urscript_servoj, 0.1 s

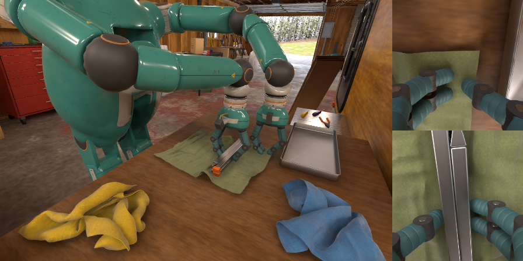R joints 77 23 -71 79 73 -86 -107, 459 5 821, -1 0 -100, -100 5 1, 27, tips 0 -23 146, 12 21 147, -12 21 147. L joints 96 32 -106 67 -75 60 50, 544 101 817, 1 0 -100, 100 0 1, 8, tips 0 13 145, 12 -12 146, -12 -12 146. Torso joints 483. Base. Camera 655 -511 1138, -47 78 -41, 85 53 3
servoj([1.3463, 0.4071, -1.2402, 1.3844, 1.2679, -1.4952, -1.8651]) # right
rq_move(201) # right
set_thumb([0.000, -0.023, 0.146]) # right
set_index([0.012, 0.021, 0.147]) # right
set_middle([-0.012, 0.021, 0.147]) # right
servoj([1.6682, 0.5654, -1.8459, 1.1730, -1.3023, 1.0498, 0.8729]) # left
rq_move(239) # left
set_thumb([0.000, 0.013, 0.145]) # left
set_index([0.012, -0.012, 0.146]) # left
set_middle([-0.012, -0.012, 0.146]) # left
set_torso([0.483])
set_base([0.000, 0.000, 0.0000])

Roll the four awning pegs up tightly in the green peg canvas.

servoj([1.3461, 0.4086, -1.2399, 1.3908, 1.2676, -1.4971, -1.8602]) # right
rq_move(205) # right
set_thumb([0.000, -0.022, 0.146]) # right
set_middle([-0.012, 0.020, 0.147]) # right
servoj([1.6664, 0.5641, -1.8461, 1.1713, -1.3015, 1.0499, 0.8712]) # left
rq_move(235) # left
set_thumb([0.000, 0.014, 0.146]) # left
set_middle([-0.012, -0.013, 0.146]) # left
